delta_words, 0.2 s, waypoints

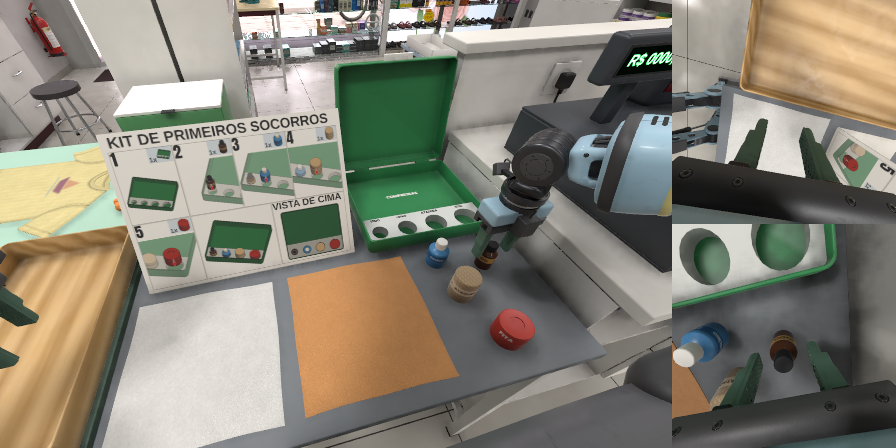R 316 445 378, 0 100 0, 97 0 24, 55. L -368 321 140, 0 100 0, -27 0 96, 40. Base. Head -15 45. Camera 1301, 0 71 71, 100 0 0

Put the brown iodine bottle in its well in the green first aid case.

R down 20 tipaway 0 L right 0 B500500500
